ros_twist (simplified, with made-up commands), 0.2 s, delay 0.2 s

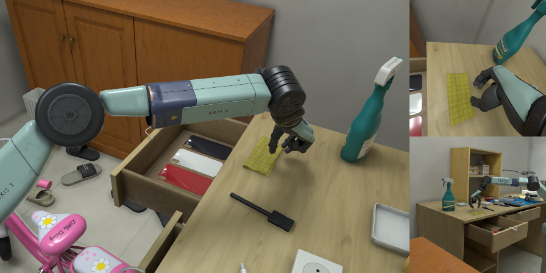R 676 -420 180, 4 23 -97, 77 -63 -12, 28, tips 15 26 124, 24 68 125, 7 68 125, -10 40 66, -22 39 60. Camera -26 -498 720, 73 30 -61, 42 -91 6

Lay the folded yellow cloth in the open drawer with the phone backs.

twist: {linear: {x: -0.008, y: -0.003, z: 0.009}, angular: {x: -0.25, y: -0.09, z: 0.98}}
gripper: {position: 0.031}
thumb: {thumb_x: 0.000, thumb_y: 0.000, thumb_z: 0.000}
index: {index_x: 0.000, index_y: 0.005, index_z: 0.000}
middle: {middle_x: 0.000, middle_y: 0.005, middle_z: 0.000}
ring: {ring_x: 0.000, ring_y: 0.000, ring_z: 0.000}
little: {little_x: 0.000, little_y: 0.000, little_z: 0.000}
